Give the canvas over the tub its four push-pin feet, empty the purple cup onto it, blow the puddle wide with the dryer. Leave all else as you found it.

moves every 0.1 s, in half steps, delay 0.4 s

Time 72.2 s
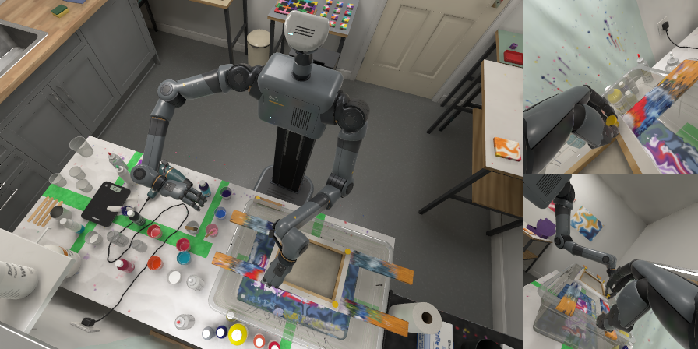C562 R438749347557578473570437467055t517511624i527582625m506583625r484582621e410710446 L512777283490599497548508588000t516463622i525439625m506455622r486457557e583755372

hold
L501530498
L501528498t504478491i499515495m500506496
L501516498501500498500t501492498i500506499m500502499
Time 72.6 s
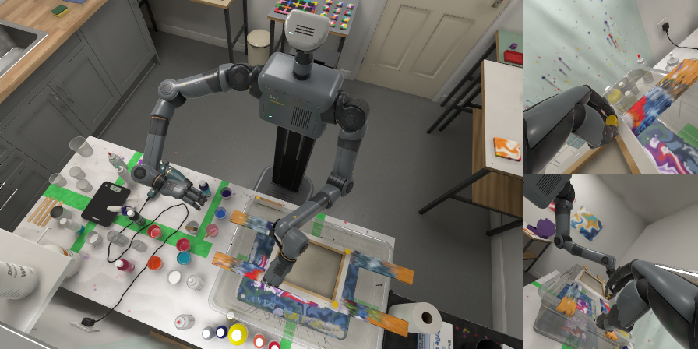C562 R438749348557578473570437468055t517511624i527582625m506583625r484582621e410710446 L512777283489599496548509588000t516462622i525439625m506454622r486457557e583755373

L500504500500500500500t500501500i500500499m500499500
L498502499t500501500i500499500m500499500
L498502499t500502499i500499499m500498500
Lt500502500i500498500m500497500
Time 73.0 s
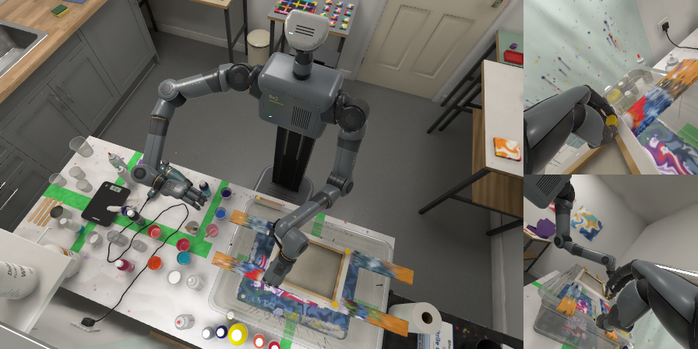C562 R438749348557578473570437468055t517511624i527582625m506583625r484582621e410710446 L512777283489599496548509588000t515462621i525438625m506455621r486457557e583755373

L500498503t500506500i500495499m500491501r500501502
L500478503t500514502i501489500m500477503r500501505
L499458507t501517502i501487500m500469503r500503506
L498456529500498500500t501511501i501492500m500471501r500502506
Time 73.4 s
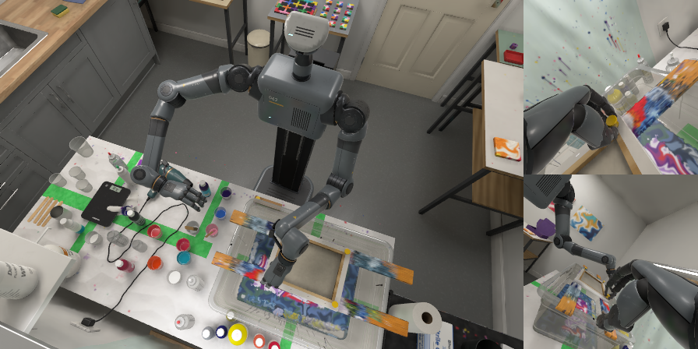C562 R438749347557578473570437467055t517511624i527582625m506583625r484582621e410710446 L512777283489599496548509588004t516465621i525436625m506453621r486457557e583755373

L495466555i500498500m500490501r500501505e509510517
L492478585501498498500i500503500m500502501r500500504
L489486608501496496500
L489492618501496496500m500504500
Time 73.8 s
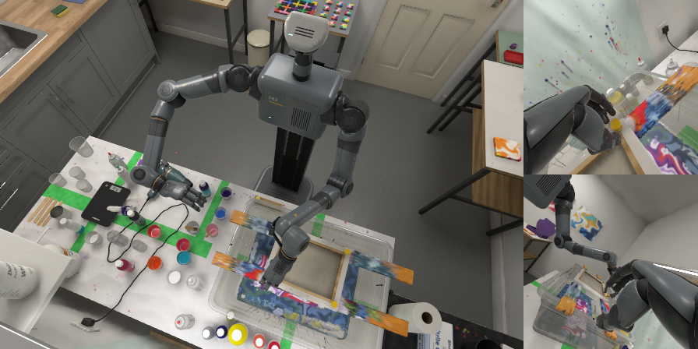C562 R438749347557578473570437467055t517511624i527582625m506583625r484582621e410710446 L512772284489599496547509588036t516478623i526424625m506428624r487459562e583755372

L489494618502496497500t500500501
L489496618504496498500
L489498618502494497500
L488500620504494495500e515512542
